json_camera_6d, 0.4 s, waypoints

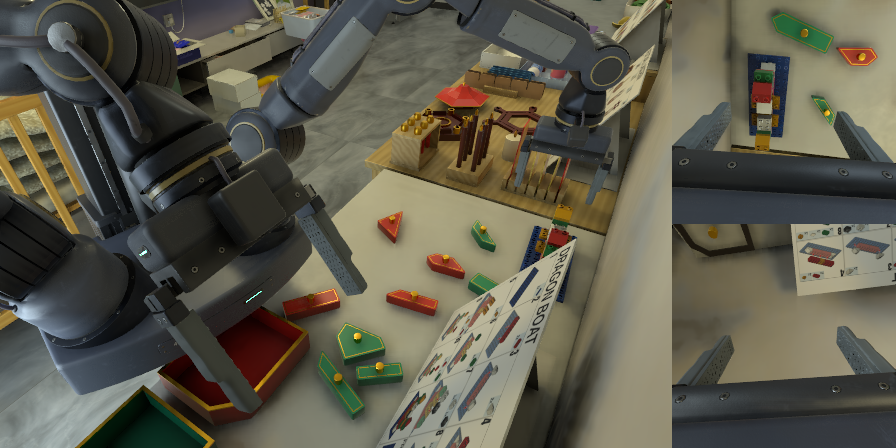R -25 76 314, 54 83 17, 60 -52 61, 110. L 394 -66 784, 3 78 63, -87 -29 40, 110. Base. Camera 692, -3 -78 -63
{"right": {"position": [-0.025, 0.076, 0.314], "rotation": [-0.595, 0.223, 0.772, 0.599, -0.517, 0.612], "gripper": 0.110}, "left": {"position": [0.394, -0.066, 0.784], "rotation": [-0.498, 0.557, -0.665, -0.867, -0.292, 0.405], "gripper": 0.110}, "base": [0.000, 0.000, 0.000]}

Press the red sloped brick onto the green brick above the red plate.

{"done": true}
